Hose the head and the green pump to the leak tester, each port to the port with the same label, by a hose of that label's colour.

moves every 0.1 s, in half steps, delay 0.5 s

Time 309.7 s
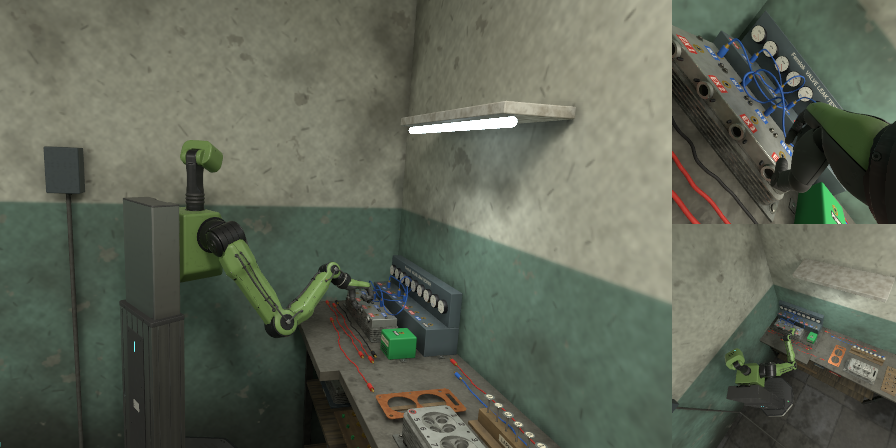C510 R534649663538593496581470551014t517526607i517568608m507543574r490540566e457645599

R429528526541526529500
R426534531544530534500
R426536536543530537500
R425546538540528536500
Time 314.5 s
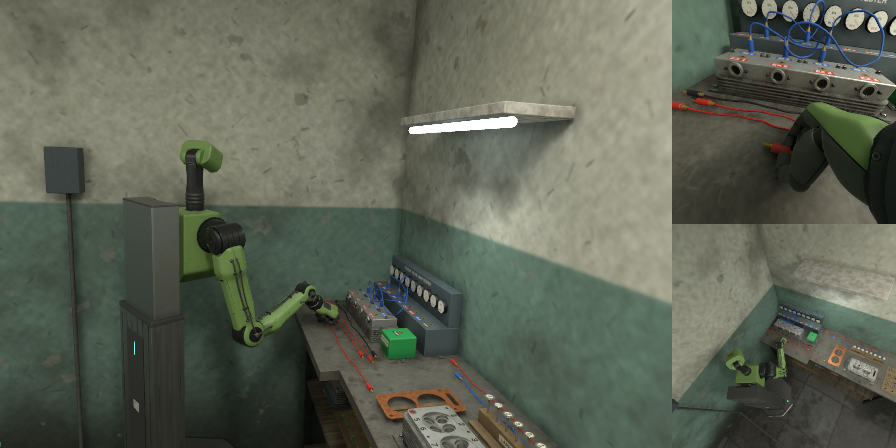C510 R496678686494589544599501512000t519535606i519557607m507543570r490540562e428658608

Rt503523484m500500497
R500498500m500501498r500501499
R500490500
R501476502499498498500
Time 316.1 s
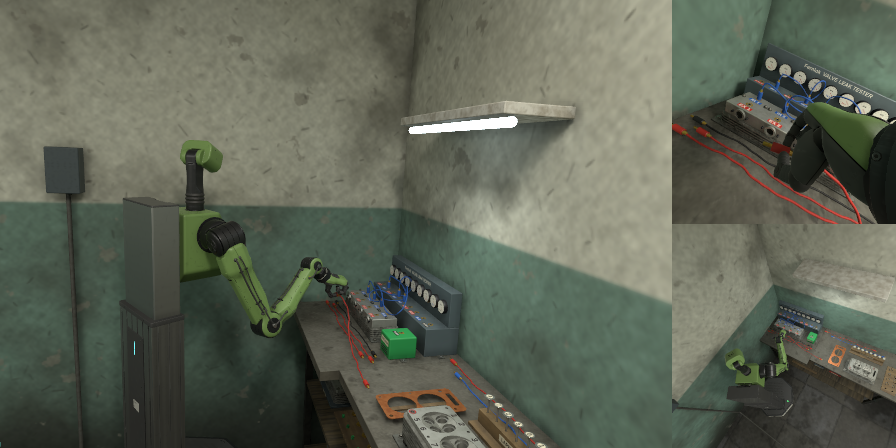C510 R510644685519595524587473541001t518535606i519557608m507545562r490543555e448650616

R602498421448494482500
R608502431451492485500
R616500445455488485500
R623500462461484483500
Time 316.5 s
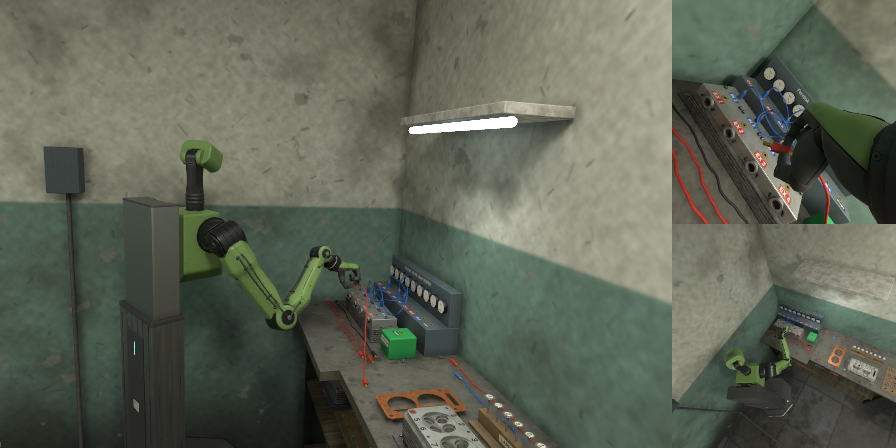C510 R527633673542591495571471564001t518535606i519557608m507545562r490543555e461642612

R627500480465480482500
R627506495466476479500i505476481
R621518512468472478500
R604532523472472479500
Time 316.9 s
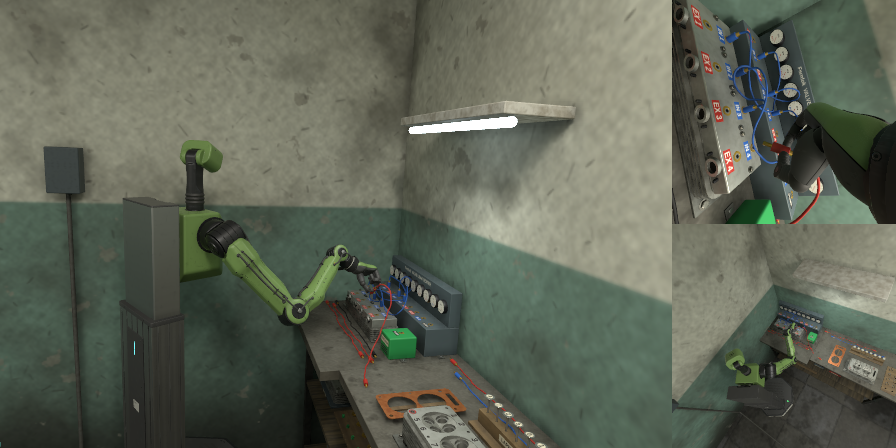C510 R549632657553578467565488575001t518535606i519557608m507545562r490543555e470634607

R565540524483478483500
R528540517492488490500t503525483i506475482
R506528510499494496500
hold
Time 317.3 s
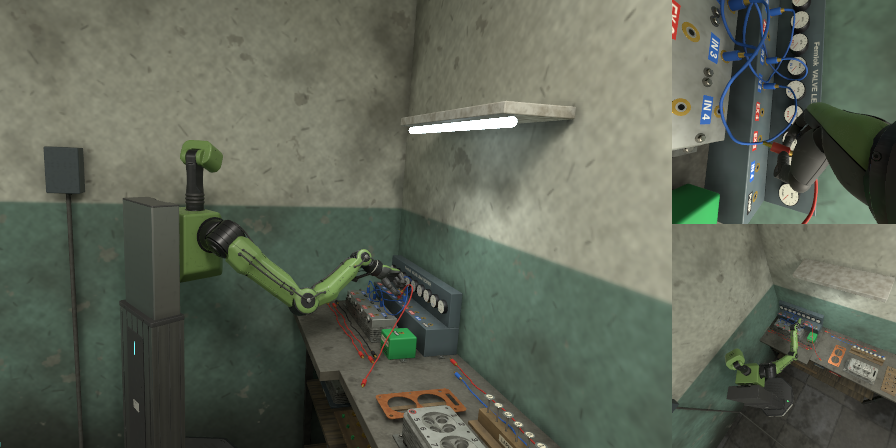C510 R575632653567560458552502585001t518535606i519557608m507545562r490543555e477625613

hold
hold
hold
hold
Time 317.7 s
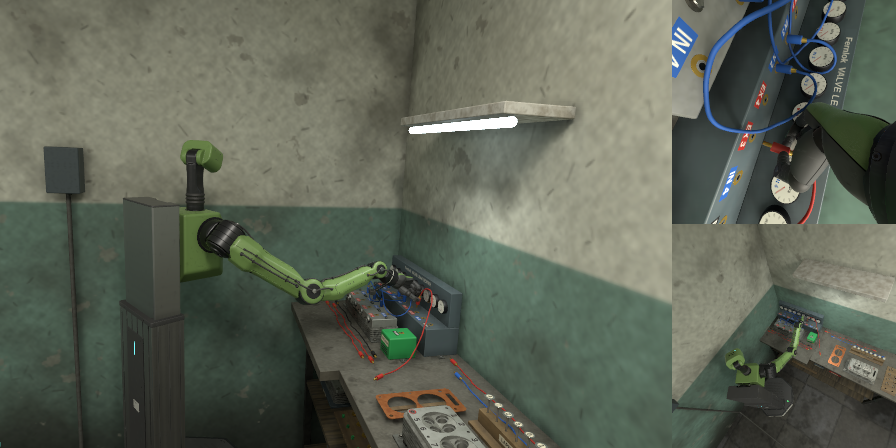C510 R588639656577549460542508591001t518535606i518557608m507545562r490543555e479622618

hold
R501508504492494497500
R505514507487490494500
R504516505488492496500
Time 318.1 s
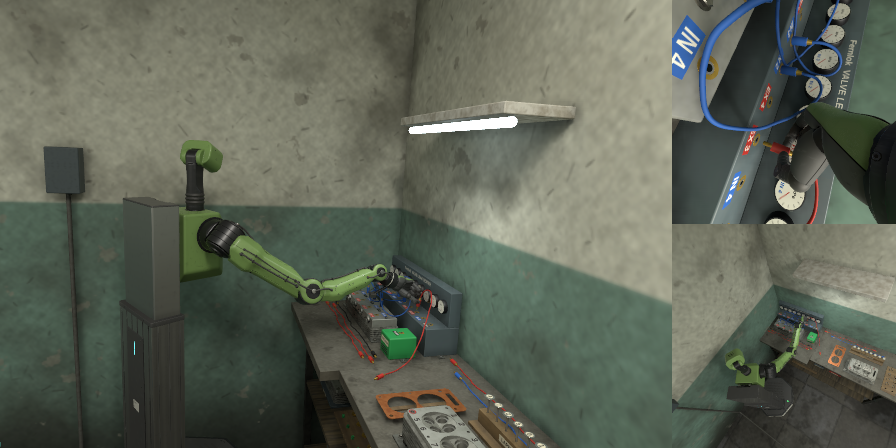C510 R588640656578549461541507591001t518535606i518557608m507545562r490543555e479622618

R503510501
R500506500
R498504501
R498504501
hold
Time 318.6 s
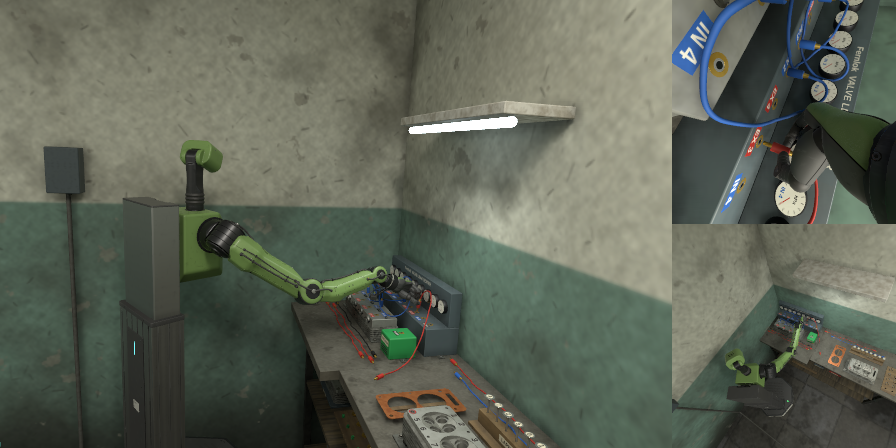C510 R589642657581545462537512592001t518535606i518557608m507545562r490543555e478622619

hold
hold
R496504500
R493506498
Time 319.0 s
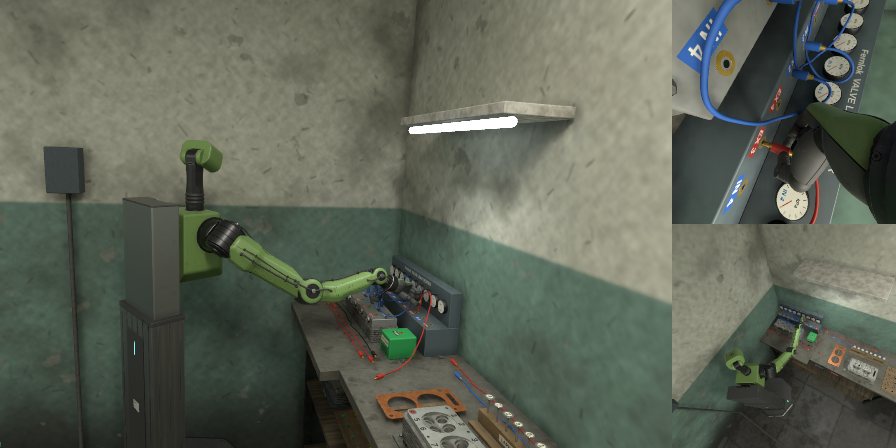C510 R589643657581545462537512592001t518535606i518557608m507545562r490543555e478622619

R490506497
R490506497501500502500
R493502498506502500500
R495504498512504497500
R495504498514504497500
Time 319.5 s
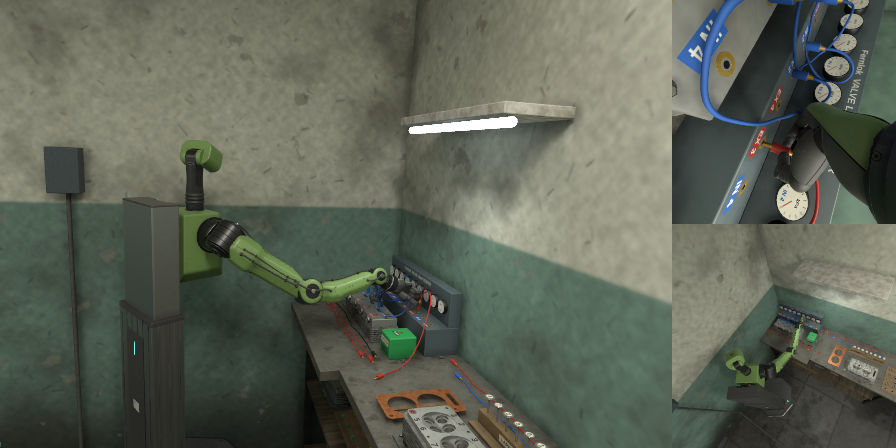C510 R588643658581545462537512592001t518535606i518557608m507545562r490543555e478623619

R497504497514504497500t503526482i506474480
hold
hold
R498504501
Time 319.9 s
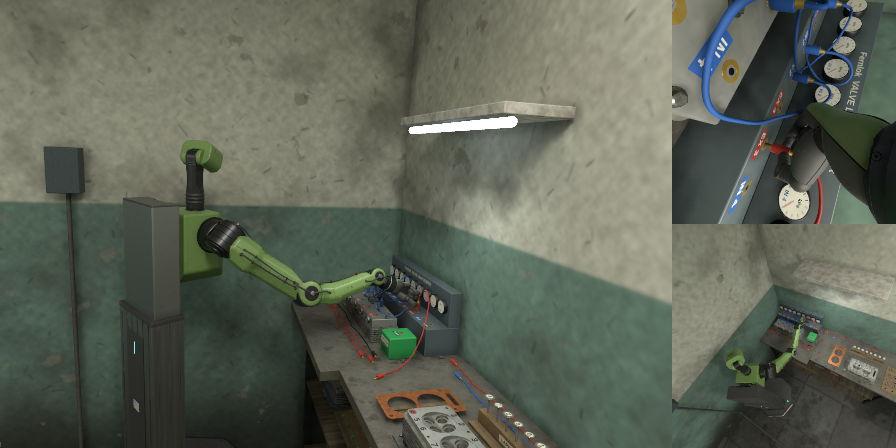C510 R587643657581546463538509592001t518535606i518557609m507545562r490543555e477624617

hold
hold
R498508501502504506500t504527479i507472477
R498512501504506511500t504528479
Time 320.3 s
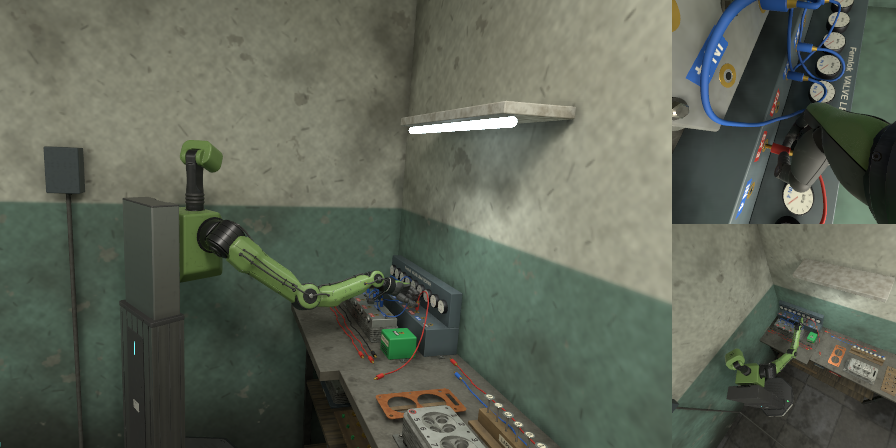C510 R586644657581547465539501592001t517535606i518557609m507545562r490543555e476626615

R497516499507506508500
R497520499507502502500
R497526497507500497500
R499526496509500496500
R499532496510500498500
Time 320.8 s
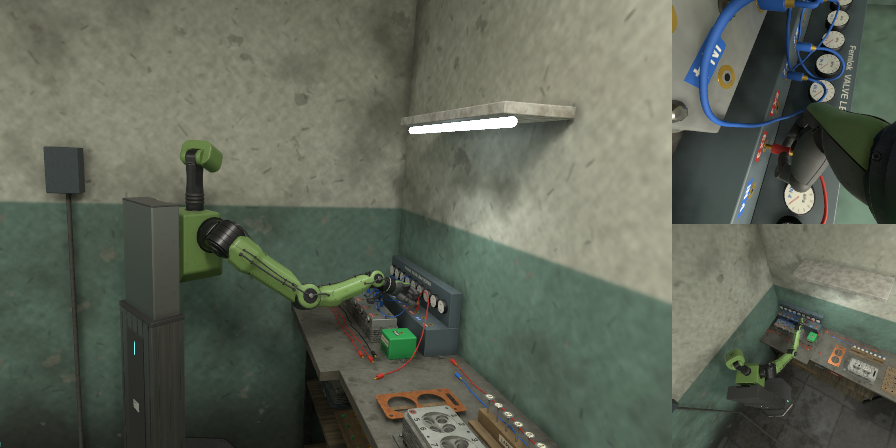C510 R586644657579550464541501591001t517536606i518557609m507545562r490543555e477625616

R500536496510500498500
R500538494508500499500
R502540493506500500500
R500540494509500501500
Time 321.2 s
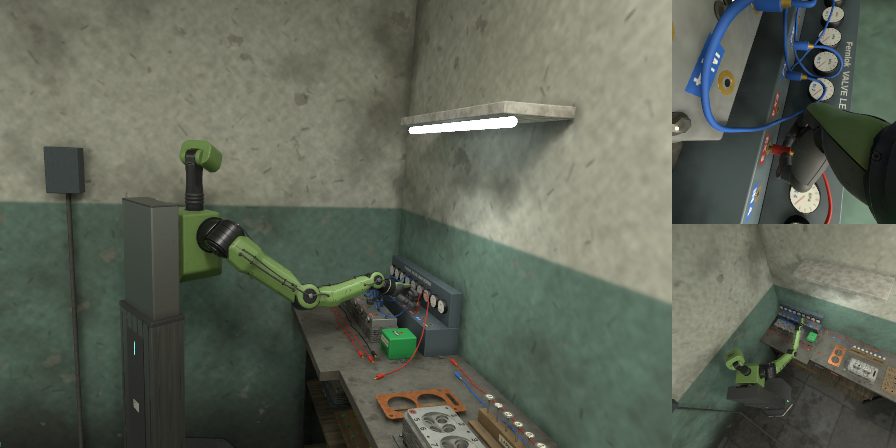C510 R586645657580550467541494591000t515536606i518558609m507545562r490543555e476626615

R497538493511500500500
R498532494508500499500
R500532496501500502500
R505532496488502507500
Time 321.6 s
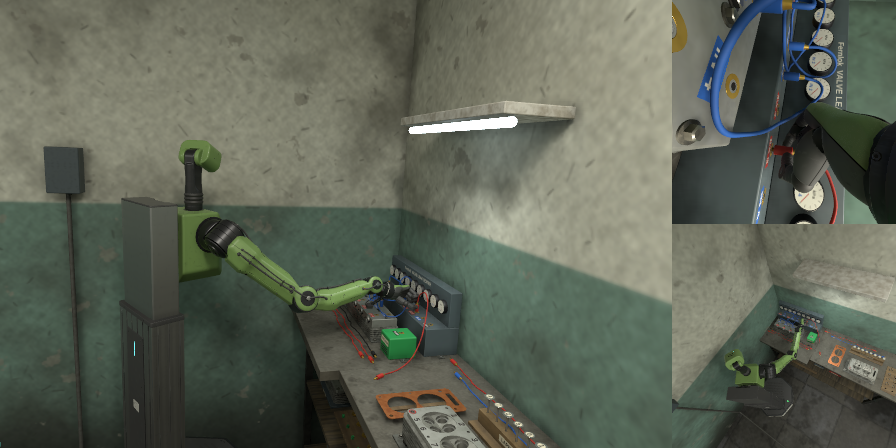C510 R586646657582549471541486590000t512537606i518558609m507545562r490543555e475628613

R507534497481502512500
hold
R505534496496500506500
R505534496501500502500
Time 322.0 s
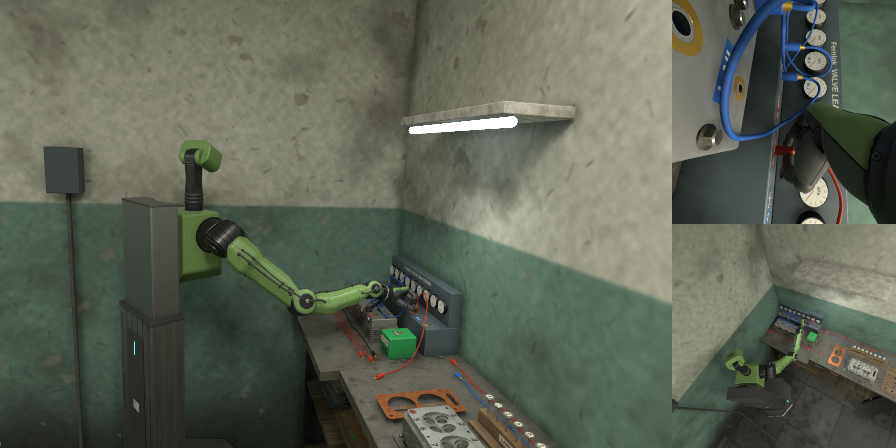C510 R586648657583549475540479589000t511537606i518559609m507545562r490543555e474629611

hold
hold
R504524499488502509500
R504514500479502513500
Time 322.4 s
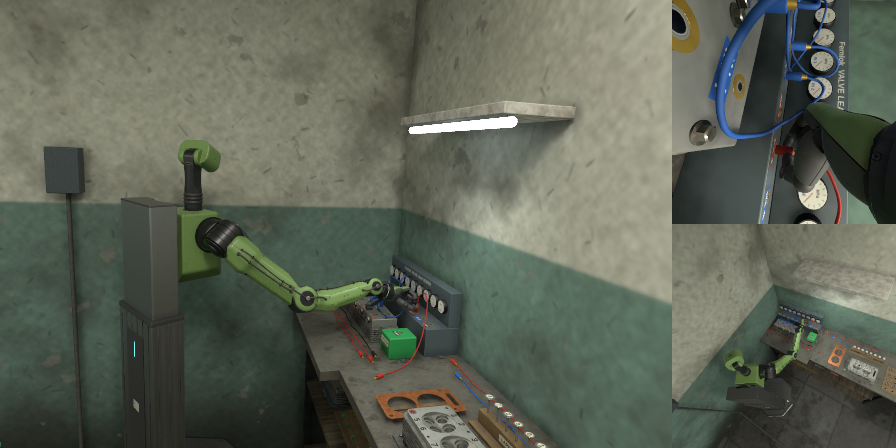C510 R586648656582550471541486590000t512537606i518558609m507545562r490543555e475628613

R505504502477502513500
R503498503481500512500
R503494501488500507500
R503494501
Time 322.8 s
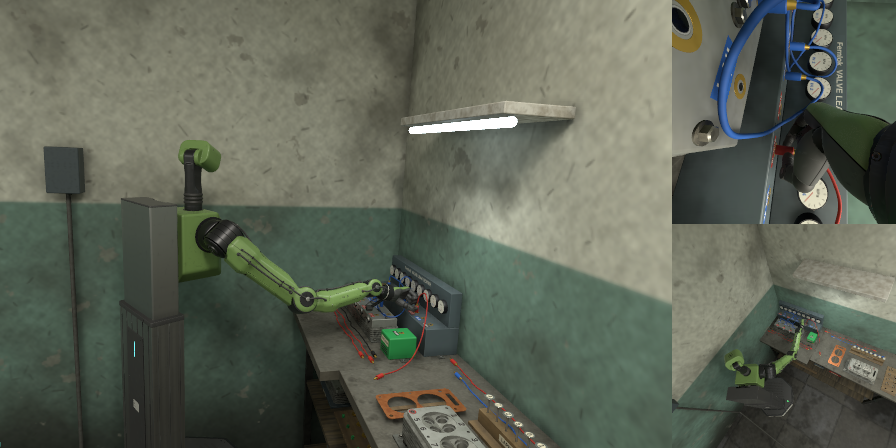C510 R586648656582550470541487590000t512537606i518558609m507545562r490543555e475628613

hold
R500494500
hold
hold
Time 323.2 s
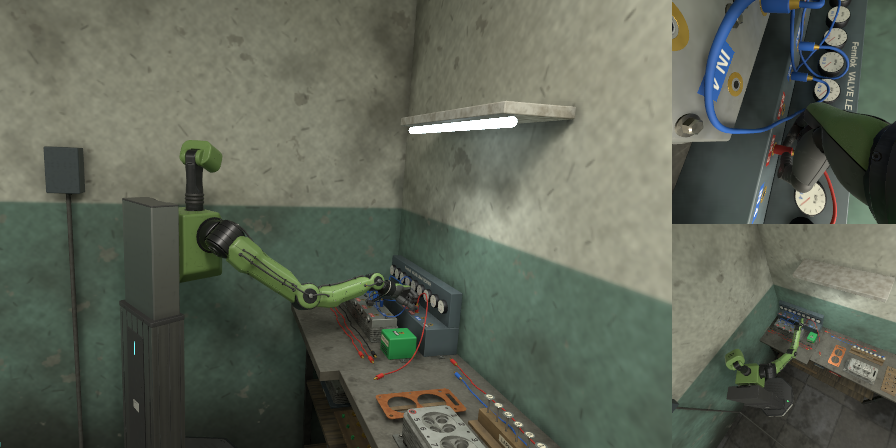C510 R586647657578552464542501591000t515536606i518558609m507545562r490543555e477625616

Ri507472478
Rt505520488i505479485m500499503r500499502
Rt503505496i501495495m500498507r500499505
Rt502492500i499508499m500500508r500496507
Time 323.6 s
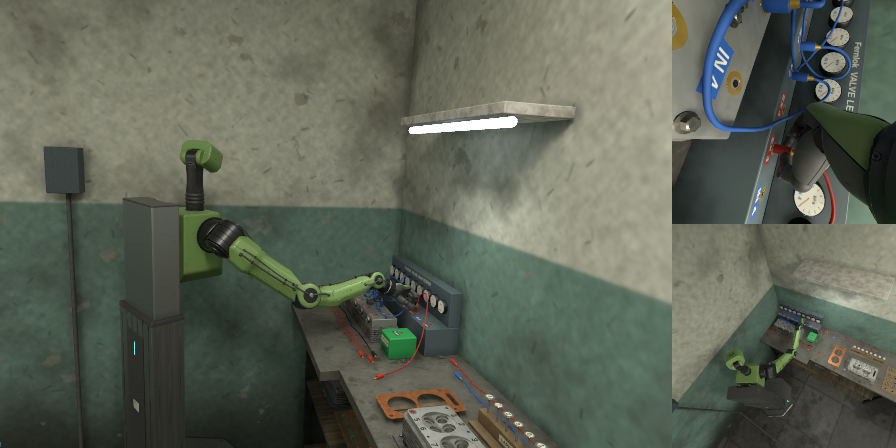C510 R586647657578552464542501591000t515536606i518558609m507545562r490543555e477625616

Rt501490501i499510499m500499508r500497507
Rt501490502i499511500m499500505r500500506
R500500500t500496500i499507500
Ri499504500m500500501
R500500500t500501499
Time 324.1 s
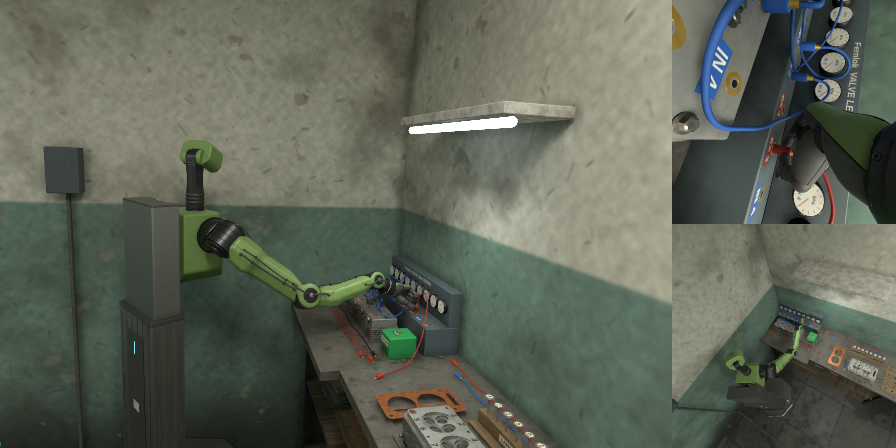C510 R586647657578551464542501591003t517534606i518559607m507544569r490541560e477625616

R494496502
R487492505i500499500
R478484509i500498500
R468474513501498502500i500498500
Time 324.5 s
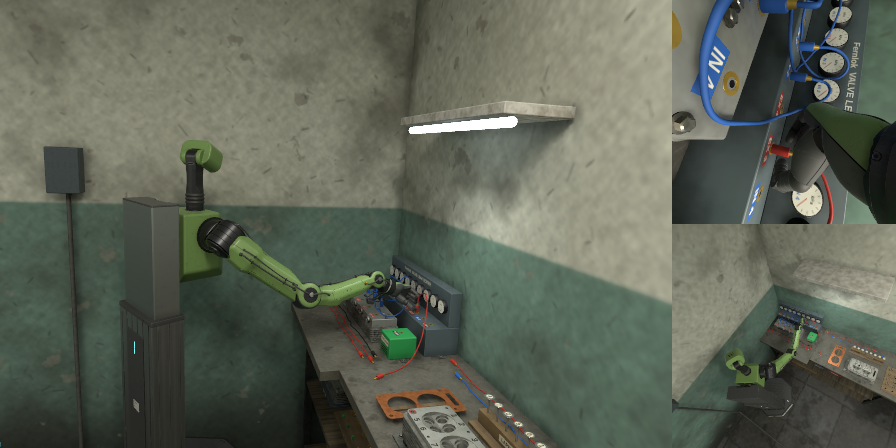C510 R586646657578551464542501591016t517526607i517571607m506543574r490540566e477625617

R460462514501500504500i500498500
R453458506504506509500
R432478482508516520500i500499500
R417502453515530526500i500499500
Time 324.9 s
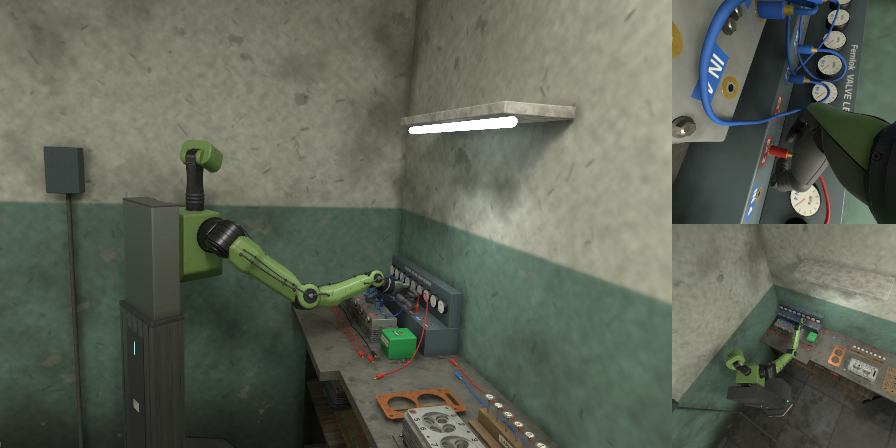C510 R584645658578552464541501591015t517526606i517570607m506543574r490541566e476626616

R422522423519540527500
R443526404523548521500
R473516388526552511500
R499502378528554500500
